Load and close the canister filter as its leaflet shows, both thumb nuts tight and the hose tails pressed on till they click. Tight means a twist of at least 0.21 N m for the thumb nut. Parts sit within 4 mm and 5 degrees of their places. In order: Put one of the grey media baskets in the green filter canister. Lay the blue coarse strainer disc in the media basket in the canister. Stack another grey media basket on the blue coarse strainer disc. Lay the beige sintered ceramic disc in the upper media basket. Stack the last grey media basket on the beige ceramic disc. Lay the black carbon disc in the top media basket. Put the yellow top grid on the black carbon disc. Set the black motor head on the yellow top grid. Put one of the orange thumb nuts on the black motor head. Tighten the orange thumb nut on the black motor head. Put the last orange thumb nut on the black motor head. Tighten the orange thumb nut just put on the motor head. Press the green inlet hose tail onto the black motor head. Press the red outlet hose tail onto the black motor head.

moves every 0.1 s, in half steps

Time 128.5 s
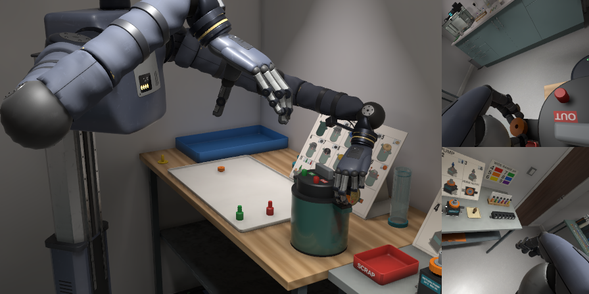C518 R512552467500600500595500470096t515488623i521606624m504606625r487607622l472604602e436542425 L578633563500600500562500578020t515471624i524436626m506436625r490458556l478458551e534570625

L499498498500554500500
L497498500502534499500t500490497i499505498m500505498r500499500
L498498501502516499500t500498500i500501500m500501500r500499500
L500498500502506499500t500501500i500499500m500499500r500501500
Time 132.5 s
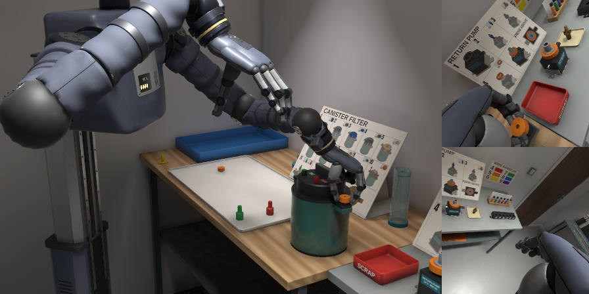C518 R512552467500600500595500470096t515488623i521606624m504606625r487607622l472604602e436542425 L578633563500600500402500519020t516472624i524436625m506438624r490460559l479460553e515592639

L500500500498602501500
L500500500498594501500
L498500501500588500500t500484496i499509498r499499498l500499499e528448526
L498500501500586500500
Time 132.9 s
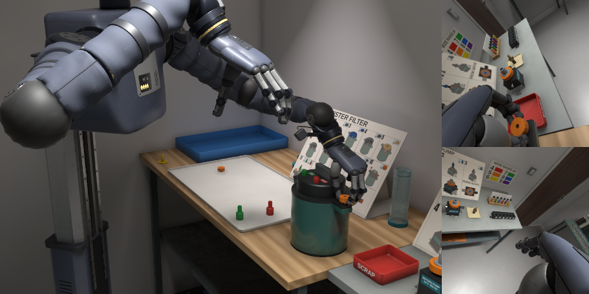C518 R512552467500600500595500470096t515488623i521606624m504606625r487607622l472604602e436542425 L578633563500600501438500579020t515472624i524436625m506438625r490459557l478459552e519582649

L500500503498584501500
L500500503498584501500t500485496i498509497r500498499
L500500503500590500500
L500500503500596500500
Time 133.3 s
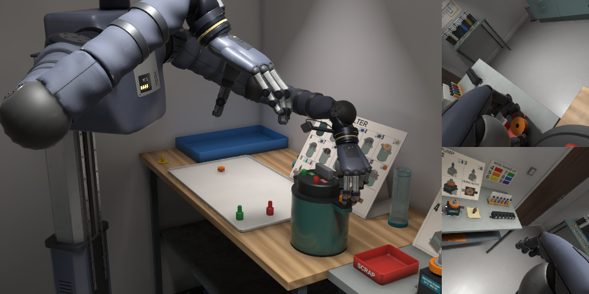C518 R512552466500600500595500470096t515488623i521606624m504606625r487607622l472604602e436542425 L578633563501600500497500600020t515471624i524435626m506437625r490457556l478458551e525577643

L500500503501600502500
L498500504501600502500
L498500504500592500500
L498500504500576500500
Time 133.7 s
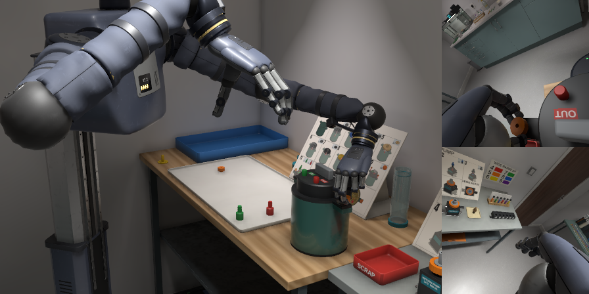C518 R512552466500600500595500470096t515488623i521606624m504606625r487607622l472604602e436542426 L578633563501600499564500577020t514471624i524435625m506437625r490457556l478458551e533573623

L499498506501554502500e518468430
L499498506501534502500t501491497i499507498m500506498
L501498504500518500500t501498500i500501500m500502500
L501500504502508499500t501501500i500499500m500499500
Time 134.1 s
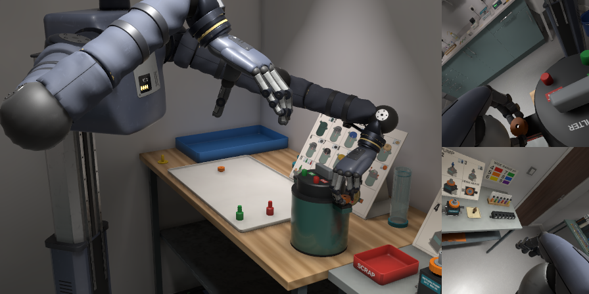C518 R512552466500600500595500470096t515488623i521606624m504606625r487607622l472604602e436542426 L578633563500600499583500555021t514472624i524435625m506436625r490457556l478458551e535569612

L499500506t500502500i500497500m500498500
Lt500503500i500497500m500497499
Lt500504500i500496500m500496499r500501501l500500501
Lt501503500m500496500r500502504l500501504
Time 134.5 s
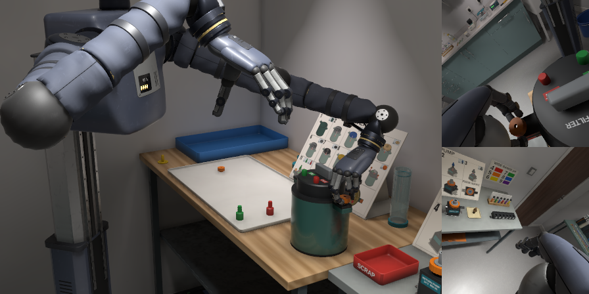C518 R512552467500600500596500470096t515488623i521606624m504606625r487607622l472604602e436542426 L578633564501600500584500554029t514475624i524431626m506431625r490457556l478458551e535568612

Lm500497500r500501503l500501503
L500500500498496501500m500499500r500502506l501502505
L500500500500482503500r500500504l500500503
L500500500501462502500r500500504l500500503
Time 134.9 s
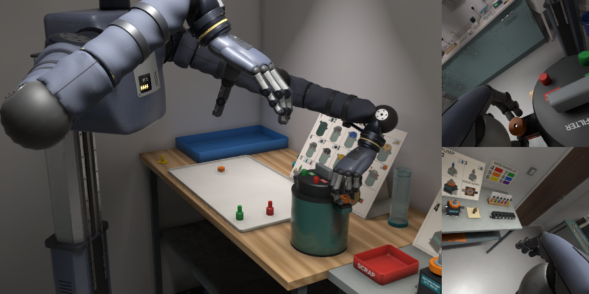C518 R512552466500600500596500470096t515488623i521606624m504606625r487607622l472604602e436542426 L578633564500600500581500559032t515476624i524429626m506429625r490459562l478460556e535569614

L500500500500436500500r500500502
L501500502500416500500r500500502e475526607
L500500503500404500500r500500502l501500501
L498498501500402500500
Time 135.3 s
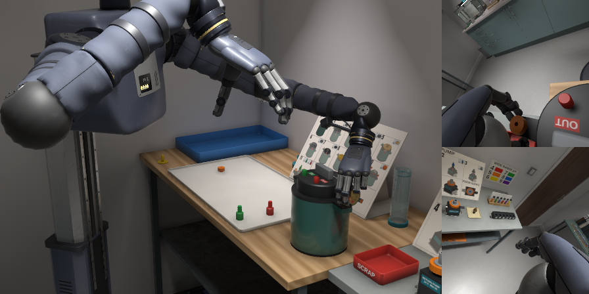C518 R512552467500600500595500470096t515488623i521606624m504606625r487607622l472604602e436542426 L578634564499600501535499594032t515477624i524429626m506429625r490459565l478460558e530574634

L497498500499406498500r500501501
L499498498499410498500l500501501
L498500497498412501500e466522544
L498500497498412501500e455552517
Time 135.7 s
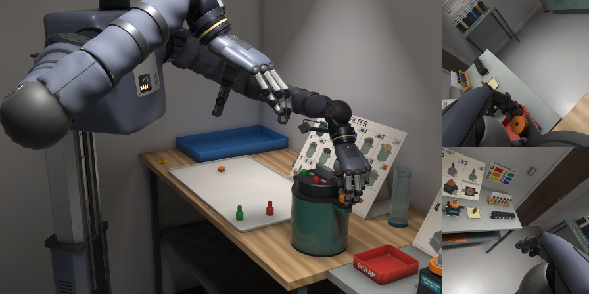C518 R512552467500600500595500470096t515488623i521606624m504606625r487607622l472604602e436542426 L578633564499600500468499595032t515477624i524429626m506429625r490460566l478461559e523578648

L499500498500410500500e447578491
L501500502502406499500e452574474
L501502502502402499500
L502500499500400500500
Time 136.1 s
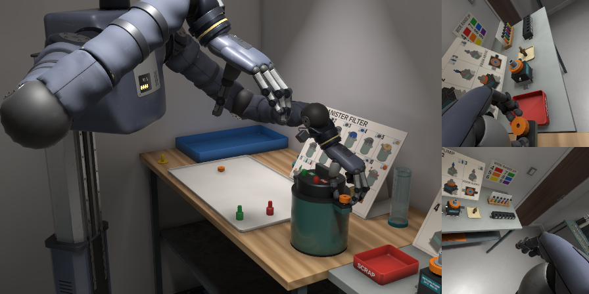C518 R512552467500600500595500470096t515488623i521606624m504606625r487607622l472604602e436542426 L578633564500600500415500552032t515476624i524429626m506429625r490460566l478461559e513592644

L502502499501398502500
L500502500503398500500
L500502500503402500500t500492500i500506500m500508500
L497502500502412503500t500490500m500511500
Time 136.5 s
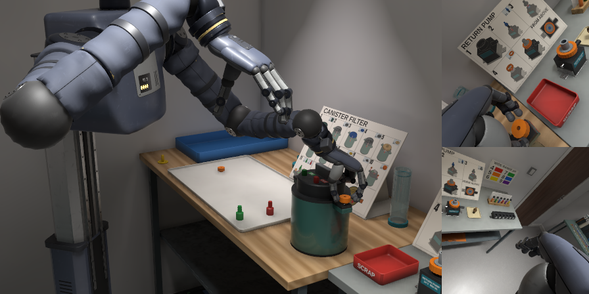C518 R512552467500600500595500470096t515488623i521606624m504606625r487607622l472604602e436542425 L578633564500600499402500480030t514476624i524430626m506431625r490460566l478461559e510600627

L497502500502432503500t501501500i500506500m500504500
L502502499503456500500i500506499m500504500e508496453
L502502499503476500500t503493498i499503499m500501499
L500502500502490503500t502484496i499504498m500504498r500500497l501500498
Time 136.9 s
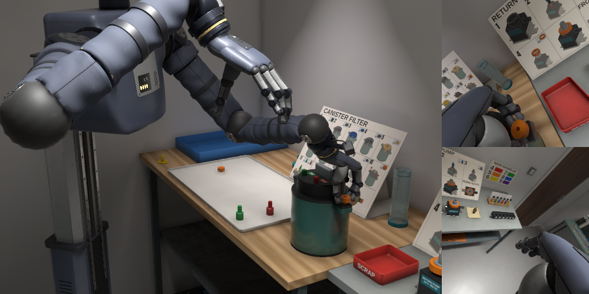C518 R512552466500600500595500470096t515488623i521606624m504606625r487607622l472604602e436542425 L578633564501600499416500447023t514476624i524438625m506438625r490460566l478461559e511601616

L498502501501502502500t503478495i499506498m500506497
L500500500500512500500t503480495i499507498r500500497l501499497
L501500502500532500500t503482495r500500497
L501500502501556502500m499507497r500500497l500500498
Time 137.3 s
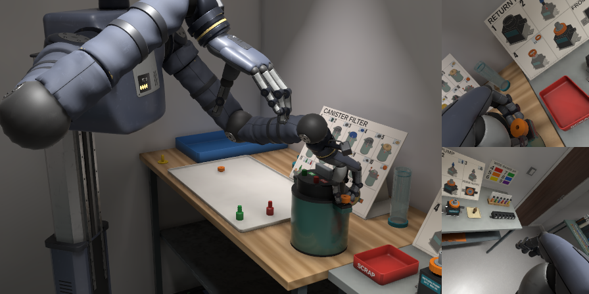C518 R512552466500600500595500470096t515488623i521606624m504606625r487607622l472604602e436542426 L578633563500600500410500456020t515473624i524437625m507438624r490460562l479460556e511601619

L501500502501578502500r500500497l500500498
L501502502498594501500t501483495r500500497l500500498
L501500502498602501500e510466594
L501500502500604500500t500483495m500506498r500499498l500499498
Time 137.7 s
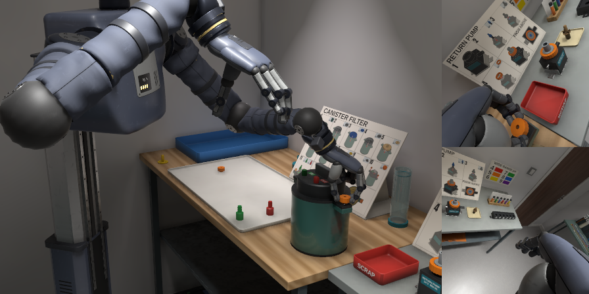C518 R512552467500600500595500470096t515488623i521606624m504606625r487607622l472604602e436542425 L578633563499600500402499519020t516473624i524437625m506438624r490460559l479460554e512597636

L501502502498600501500
L500500503498596501500
L500500503498594501500t499483495i498509497r499499499l500499498
L500502503497592500500e533454510
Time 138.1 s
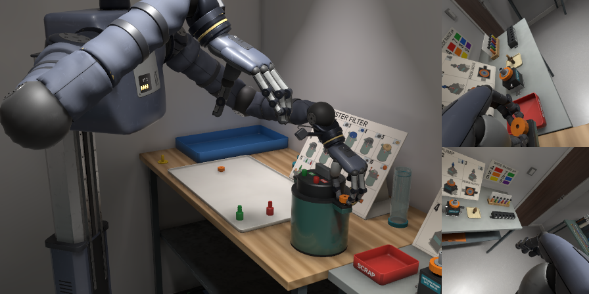C518 R512552466500600500595500470096t515488623i521606624m504606625r487607622l472604602e436542425 L578633563499600501439499580020t516472624i524436625m506438625r490459557l478459552e517587646

L501500504497592500500
L501500504498592501500t499484496r500499499
L501500504498594501500
L501500504500598500500t498485496i499511497m500508497r500499499
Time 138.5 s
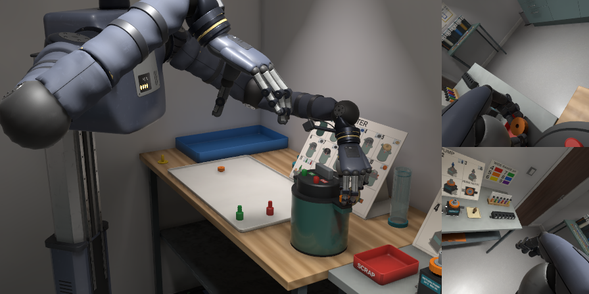C518 R512552466500600500595500470096t515488623i521606624m504606625r487607622l472604602e436542425 L578633563500600500503500600020t516471624i523435625m506437625r490458556l478458551e524581640

L501500504500600500500
L501500504498594501500
L501500504498584501500
L501500504500564500500
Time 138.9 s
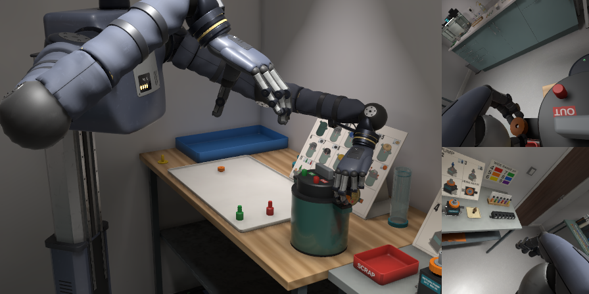C518 R512552466500600500595500470096t515488623i521606624m504606625r487607622l472604602e436542425 L578633563500600499566501575020t514471624i524435625m506437625r490457556l478458551e532575621

L501500504501544502500t499488497i498509498m500508497e515466445
L501500504501526502500t500495499i499504499m500503499
L502500506500512500500t501500500i500499500m500499500
Lt501501500i500498500m500498500
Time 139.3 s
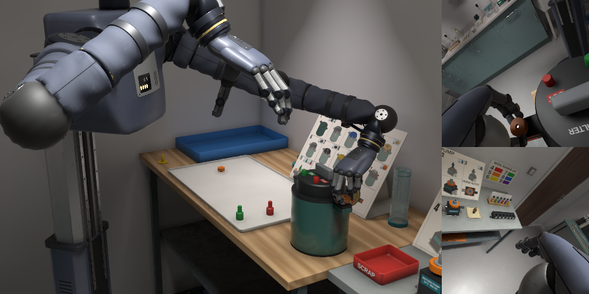C518 R512552466500600500595500470096t515488623i521606624m504606625r487607622l472604602e436542426 L578633563499600499580501559022t514472624i524434626m506435625r490457556l478458551e535570613

Lt500503500i500497500m500497500
Lt500504500i500497500m500497500
Lt500504500i500496500m500496500r500500503l500501503
Li500498500m500496500r500501504
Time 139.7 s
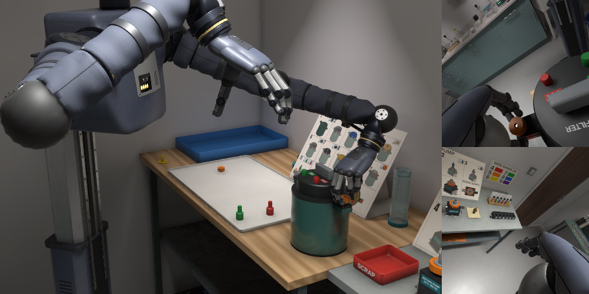C518 R512552467500600500596500470096t515488623i521606624m504606625r487607622l472604602e436542426 L578633564499600499581501559030t514476624i524430626m506431626r490458557l478459551e535570613

Lr500503504l501502506
L500500500502490499500m501500500r500501505l501501503
L500500500502474499500m500501500r500501505
L498500501502448499500r500500504l500500502
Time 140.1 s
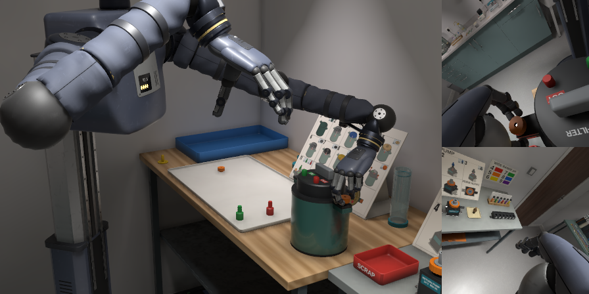C518 R512552466500600500595500470096t515488623i521606624m504606625r487607622l472604602e436542425 L578634564500600501575500566032t514477624i524429626m506429626r490460563l479460556e534571616

L498500501500424500500
L498500501500410500500r500500502
L498498501499404498500r500500501l500500502
L498498501499404498500
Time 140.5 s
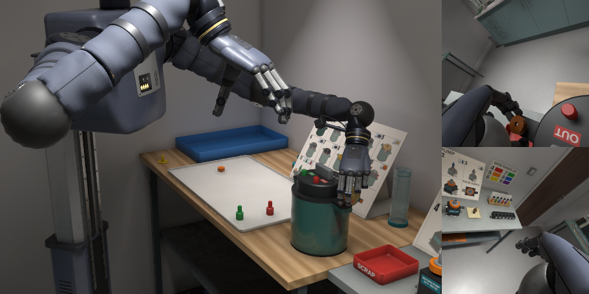C518 R512552467500600500595500470096t515488623i521606624m504606625r487607622l472604602e436542425 L578634564500600502521498598032t514477624i524429626m506429626r490460566l478460558e527579636

L499500498499406498500
L498500497499406498500e455536543
L498500497497404500500e443566512
L500500500498402501500e447568491
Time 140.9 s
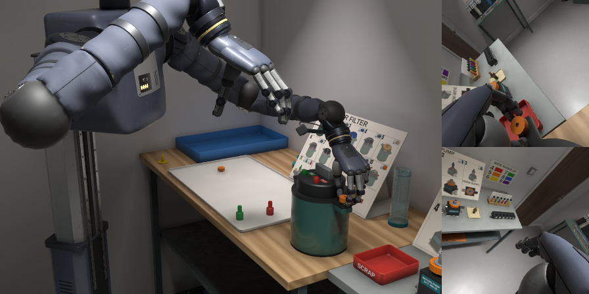C518 R512552467500600500595500470096t515488623i521606624m504606625r487607622l472604602e436542426 L578633563500600501452500588032t514476624i524429626m506429626r490460566l478460559e517587646

L501500502500402500500t501501500
L500500500502402499500
L500502500502400499500
L502502499502400499500
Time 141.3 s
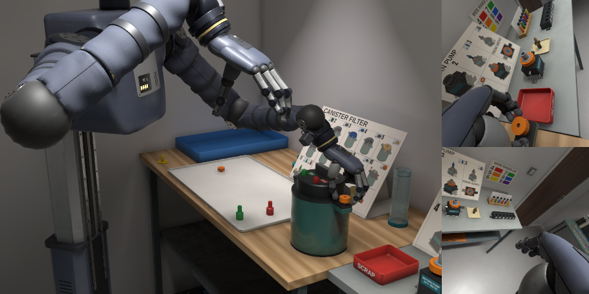C518 R512552467500600500595500470096t515488623i521606624m504606625r487607622l472604602e436542426 L578633564500600500406500533033t515477624i524429626m506429626r490460566l478460559e510598638

L502500499501402502500t500498500i500503500m500502500
L499502498501408502500t500490500i500506500m500506500
L497502500503418500500t500490500i500506500
L497502500503438500500t501501500i500507500m500506500
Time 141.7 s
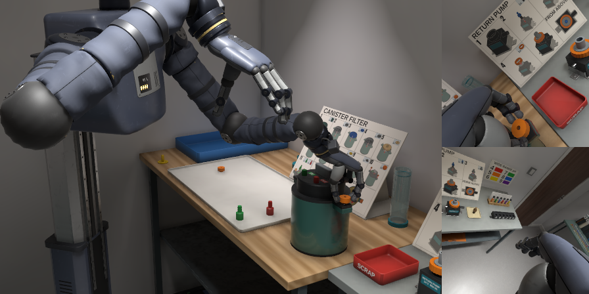C518 R512552467500600500595500470096t515488623i521606624m504606625r487607622l472604602e436542426 L578633564501600499406500467025t513474625i524434626m506434626r490460566l478460559e508604620

L502502499503460500500t502499499i500503499
L502502499502480503500t503491498i499503499m500502499r500500499
Lt503483496i499504498m500503497r500500497l501500498
L500502500501504502500t504478494i499506498m500506497
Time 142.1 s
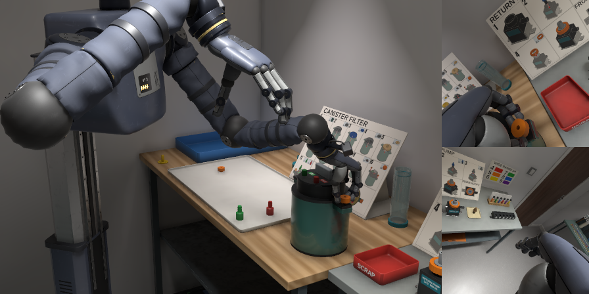C518 R512552466500600500595500470096t515488623i521606624m504606625r487607622l472604602e436542426 L578633564500600500414500450021t513474624i524437625m506438624r490460565l478460559e508604614

L501502502500514500500i499507498m500505498r500500497l501499497
L503500500500536500500t504481495r500500497e502496542
L503500500501562502500r500500497l501500498
L504502502501582502500t503482495r500500497l500500498
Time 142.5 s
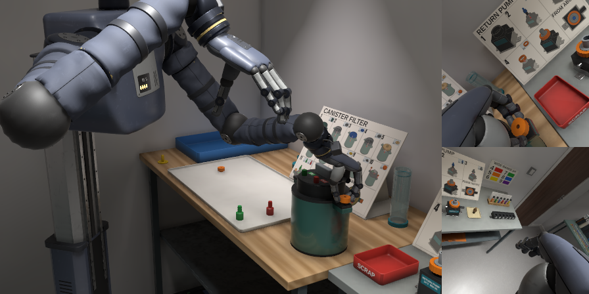C518 R512552466500600500595500470096t515488623i521606624m504606625r487607622l472604602e436542426 L578633564500600501404501474019t513472624i524436625m506439624r490460561l479460556e508603622

L503502500500596503500i498508497l500500498
L502500499500602503500r500499497l500500498e515466590
L500502500498604501500
L500502500498602501500t501482495i499509498r500499498l500499498
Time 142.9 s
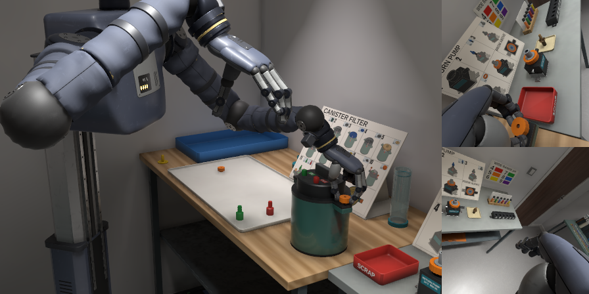C518 R512552467500600500595500470096t515488623i521606624m504606625r487607622l472604602e436542425 L578633564500600501411500545019t514471624i523435625m506439624r490459558l479460553e511597640

L500500500498600501500
L498502501498598501500
L497502500498596501500t501484495i499511497r500499499l500499499e546442507
L498502501500596503500e554440488
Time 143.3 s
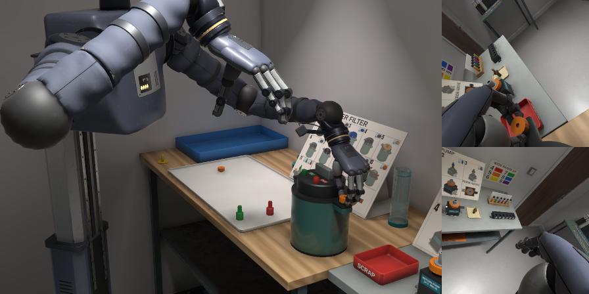C518 R512552467500600500595500470096t515488623i521606624m504606625r487607622l472604602e436542425 L578633563500600501463499593019t513470624i524435626m506438624r490459557l478458552e518586645

L500500503500596503500
L500500503500598500500i498511497m500507498r499499499
L497500502500600500500
L498500504500598503500
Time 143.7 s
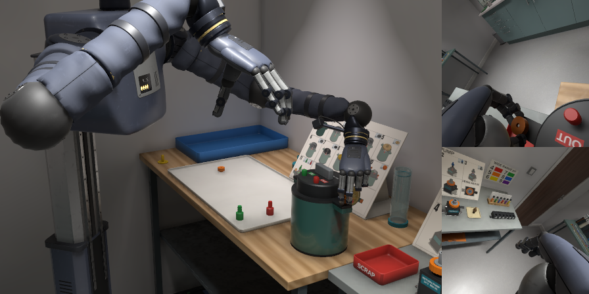C518 R512552466500600500595500470096t515488623i521606624m504606625r487607622l472604602e436542425 L578633563501600500534499594019t513470624i525435626m506437625r490458556l478458551e528579633

L498500504500590503500
L497500505501574502500
L498500507503552500500
L498500507503532500500t501491498i499507498m500504498
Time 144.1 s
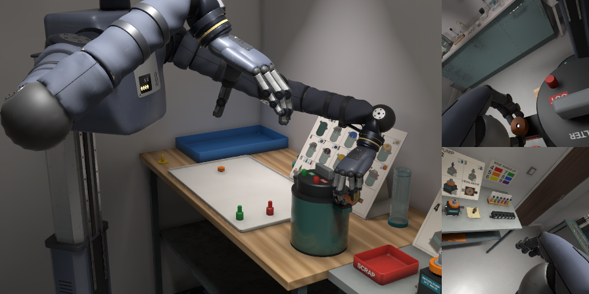C518 R512552466500600500595500470096t515488623i521606624m504606625r487607622l472604602e436542426 L578633563500600500578500562019t512470624i525435626m506437625r490457556l478458551e534572614

L498500507503516500500t501498500i500501500m500501500
L499500508502508499500t501501500i500498500m500499500
Lt501502500i500497500m500498500
Lt501503500i500496500m500497500
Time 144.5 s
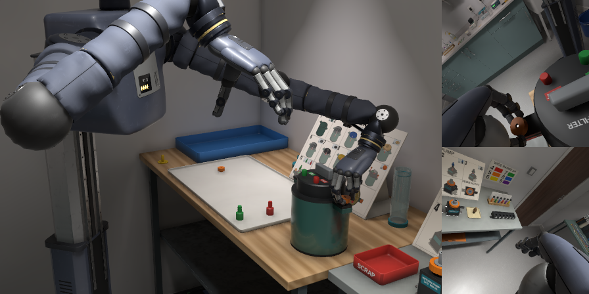C518 R512552466500600500595500470096t515488623i521606624m504606625r487607622l472604602e436542426 L578633563501600500583500555023t512472624i525433626m506434625r490457556l478458551e535570611

L500502503501498502500t501505500i500496500m500495500r500501502l500501501
Lt501504500i499497500r501503503l500500503
Lt502502500m501497499r500501506l500501504
L500500500500494500500i499500500m501499500r500501504l501502505
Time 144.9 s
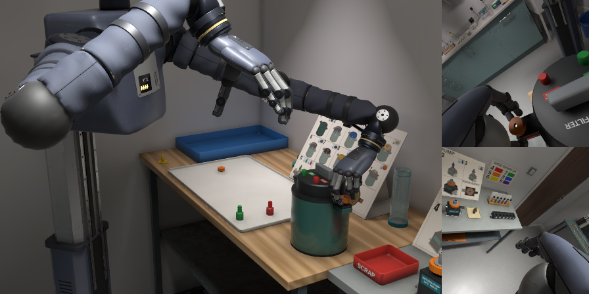C518 R512552467500600500596500470096t515488623i521606624m504606625r487607622l472604602e436542426 L578633564500600500583500556032t514476624i524429626m506429625r490460559l478458554e534570611

L500500500500482500500
L498500501499462498500r500500502l500500502
L498500501499434498500r500500502l500500502e481530589
L500502503500414500500r500500502
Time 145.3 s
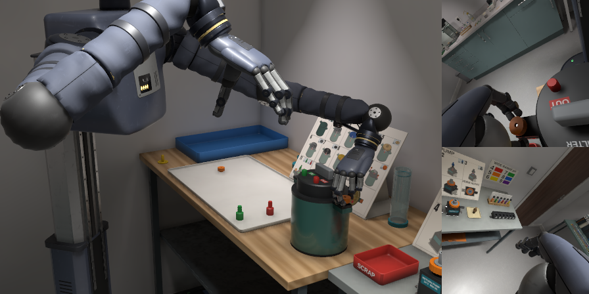C518 R512552466500600500595500470096t515488623i521606624m504606625r487607622l472604602e436542426 L578634563501600501563499577033t515477624i524429626m507429625r490460563l478460558e532575622

L500500503500406500500r500500502
L498500501499402498500r500500502
L499498498499402498500r500500502l501501501
L498500497497402500500e456530560
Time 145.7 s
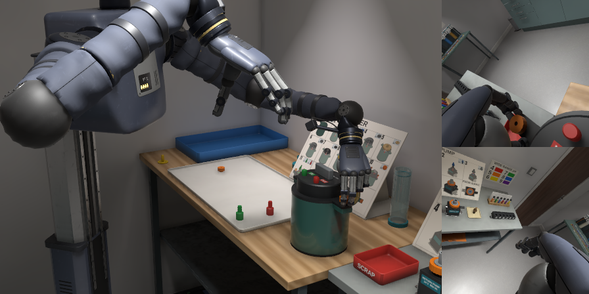C518 R512552467500600500595500470096t515488623i521606624m504606625r487607622l472604602e436542425 L578634564500600501497499600033t515477624i524429626m507429625r490460565l478461559e523581642

L498500497497404500500e444556526
L499500498498406501500e443568499
L501500502500404500500
L500500500502400499500
